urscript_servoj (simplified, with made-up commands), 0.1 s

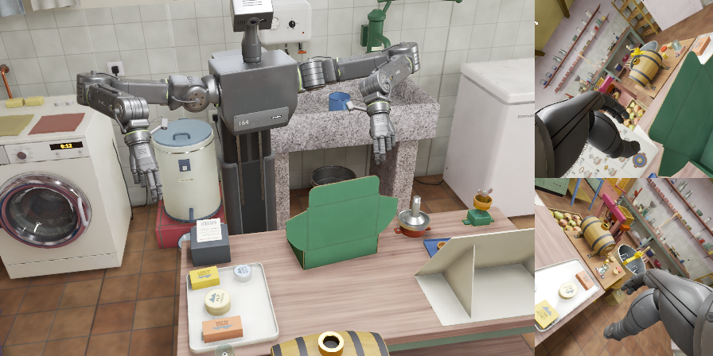R joints -2 103 11 111 91 -59 22, 477 -403 365, 0 -4 -100, 100 8 0, 63, tips 13 4 106, 20 79 106, 5 80 106, -8 34 55, -18 33 49. L joints 117 63 -108 119 71 -56 37, 529 214 351, 18 7 -98, -90 42 -13, 38, tips 13 -14 105, 20 -64 106, 5 -64 105, -8 -34 55, -18 -33 50. Torso joints 782. Base. Camera 1541 -433 1004, -81 26 -52, 32 95 -4
right: servoj([-0.0326, 1.8025, 0.1954, 1.9459, 1.5858, -1.0340, 0.3793])
right: rq_move(56)
right: set_thumb([0.013, 0.004, 0.106])
right: set_index([0.020, 0.079, 0.106])
right: set_middle([0.005, 0.080, 0.106])
right: set_ring([-0.008, 0.034, 0.055])
right: set_little([-0.018, 0.033, 0.049])
left: servoj([2.0471, 1.1040, -1.8913, 2.0785, 1.2457, -0.9731, 0.6463])
left: rq_move(136)
left: set_thumb([0.013, -0.014, 0.105])
left: set_index([0.020, -0.064, 0.106])
left: set_middle([0.005, -0.064, 0.105])
left: set_ring([-0.008, -0.034, 0.055])
left: set_little([-0.018, -0.033, 0.050])
set_torso([0.782])
set_base([0.000, 0.000, 0.0000])

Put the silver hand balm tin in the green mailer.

right: servoj([0.0307, 1.5601, 0.0444, 1.9571, 1.4643, -1.0294, 0.1330])
right: rq_move(21)
right: set_thumb([0.013, -0.003, 0.104])
right: set_index([0.020, 0.082, 0.106])
right: set_middle([0.005, 0.083, 0.105])
right: set_ring([-0.008, 0.034, 0.056])
right: set_little([-0.017, 0.033, 0.050])
left: servoj([2.0400, 1.2424, -1.8922, 2.0941, 1.3396, -0.8489, 0.2699])
left: rq_move(165)
left: set_thumb([0.013, -0.018, 0.104])
left: set_index([0.020, -0.061, 0.105])
left: set_middle([0.005, -0.061, 0.105])
